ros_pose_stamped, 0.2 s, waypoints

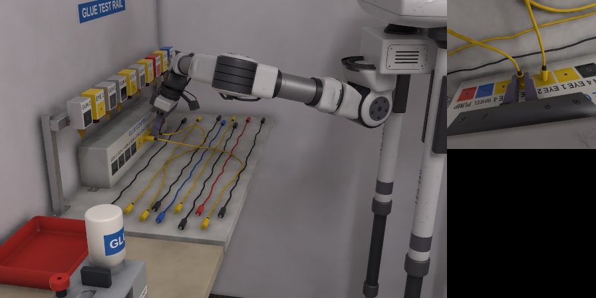R 799 -229 54, 37 -7 -92, 20 98 0, 12. Base. Camera 587 1285 573, 1 -93 -36, -100 0 -1
pose: {position: {x: 0.7989, y: -0.2294, z: 0.0536}, orientation: {x: 0.097, y: 0.976, z: -0.018, w: 0.194}}
gripper: {position: 0.0122}
base: {forward: 0.0000, left: 0.0000, turn_left: 0.000}

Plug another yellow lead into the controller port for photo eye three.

pose: {position: {x: 0.7979, y: -0.2294, z: 0.0536}, orientation: {x: 0.097, y: 0.976, z: -0.018, w: 0.194}}
gripper: {position: 0.0223}
base: {forward: -0.0003, left: 0.0001, turn_left: 0.000}
